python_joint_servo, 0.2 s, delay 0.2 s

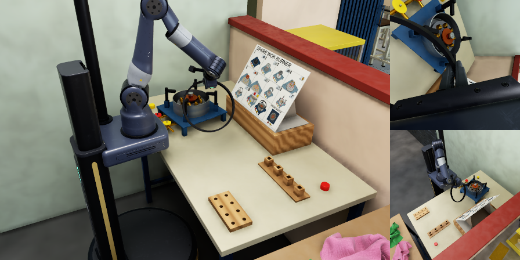R joints 23 22 111 57 70 -39, 414 40 298, 21 76 -61, 17 59 79, 7. Torso joints 583. Base. Camera -318 -1274 965, 39 76 -53, 88 -47 -2
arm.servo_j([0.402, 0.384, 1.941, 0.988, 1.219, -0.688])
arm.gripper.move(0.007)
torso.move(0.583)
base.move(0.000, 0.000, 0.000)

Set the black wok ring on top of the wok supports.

arm.servo_j([0.154, 0.345, 1.857, 0.994, 1.210, -0.527])
arm.gripper.move(0.000)
